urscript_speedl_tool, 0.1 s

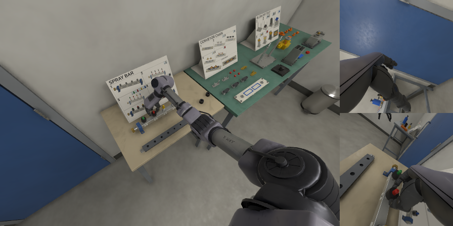R -106 716 486, 1 100 0, -89 1 -46, 16, tips 15 23 124, 22 65 126, 5 44 74, -11 40 66, -27 38 59. L -501 725 -164, -66 72 -18, 66 45 -61, 96, tips 15 12 123, 26 -105 124, 5 -106 125, -16 -106 122, -40 -102 103. Base. Head -53 56. Camera 1655, 0 83 56, 100 0 0

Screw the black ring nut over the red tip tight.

speedl(in_tool([-0.001, -0.007, 0.001, -0.05, 0.00, 2.08]), a=5) # right
rq_move(255) # right
set_thumb([0.018, 0.124, -0.071]) # right
set_index([-0.011, -0.117, -0.079]) # right
set_middle([0.000, 0.000, -0.010]) # right
set_ring([0.000, 0.000, -0.010]) # right
set_little([0.000, 0.000, 0.000]) # right
speedl(in_tool([0.000, 0.000, 0.000, 0.00, 0.00, 0.00]), a=5) # left
rq_move(0) # left
set_thumb([0.000, 0.000, 0.000]) # left
set_index([0.000, 0.000, 0.000]) # left
set_middle([0.000, 0.000, 0.000]) # left
set_ring([0.000, 0.000, 0.000]) # left
set_little([0.000, 0.000, 0.000]) # left
set_base([0.000, 0.000, 0.00])
set_head([0.00, 0.00])
